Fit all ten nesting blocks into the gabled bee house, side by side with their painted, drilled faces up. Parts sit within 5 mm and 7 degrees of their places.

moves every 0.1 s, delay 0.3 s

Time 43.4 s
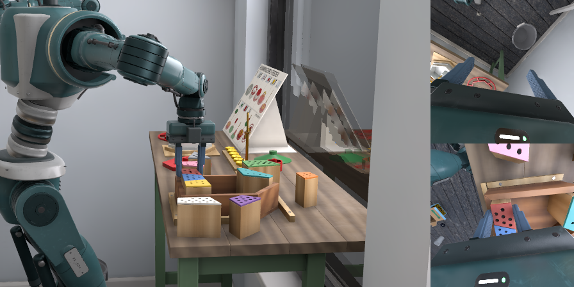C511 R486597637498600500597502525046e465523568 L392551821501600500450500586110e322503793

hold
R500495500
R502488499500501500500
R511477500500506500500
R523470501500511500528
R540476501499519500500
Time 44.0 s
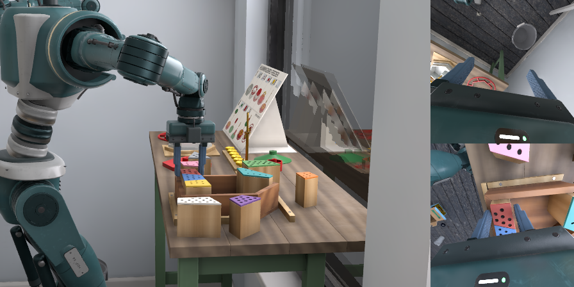C511 R486597637498600500597502525047e465522568 L392551821501600500450500586110e322503793

R554486501499526500500
R562494502500530500500
R564499503500532499500e530501521
R565501503499532499500e531499525
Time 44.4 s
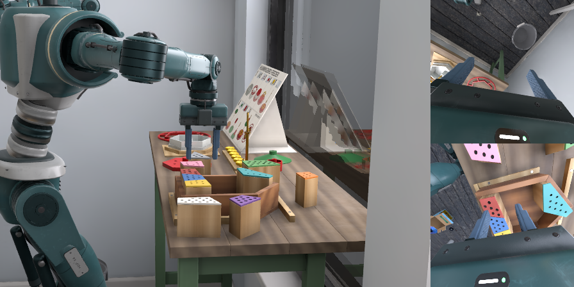C511 R496586637498600500600502508057e467522569 L392551821501600500450500586110e322503793

R566501502499532499500e531500528
R566501502499531499500e529501531
R563501502500530498500
R552506501500525498500
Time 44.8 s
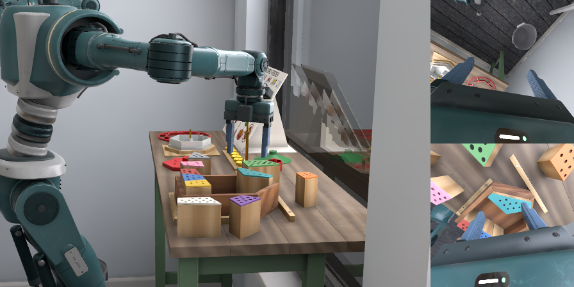C511 R524584639498600500592502461075e480523579 L392551821501600500450500586110e322502793

R538512500499519498500
R522513500499511499500
R509510500499504499500
R503506500
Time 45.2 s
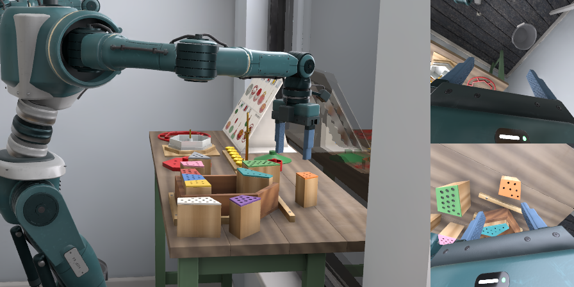C511 R551585640499600501566502425075e492524593 L392551821501600500450500586110e322503793

hold
hold
hold
R499501499
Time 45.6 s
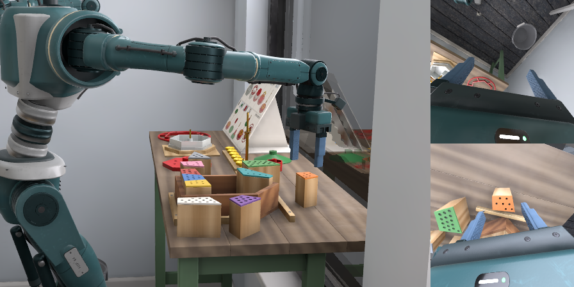C511 R557589640500600500558500419075e495526598 L392551821501600500450500586110e322503793

R498504499500500499500
R498510499
R498516499
R499519500500499500500
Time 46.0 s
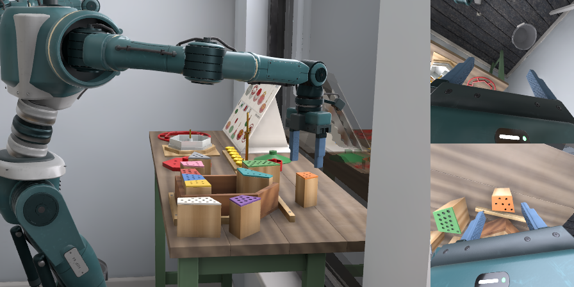C511 R557590640500600500558500419075e495526598 L392551821501600500450500586110e322503793

R500518500
R500513500
R500507500
R500503500
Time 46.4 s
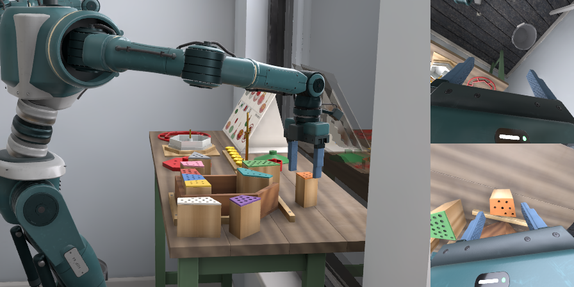C511 R556597639501600500559499419075e494528597 L392551821501600500450500586110e322503793

R500501500
hold
hold
R500500500500500500462
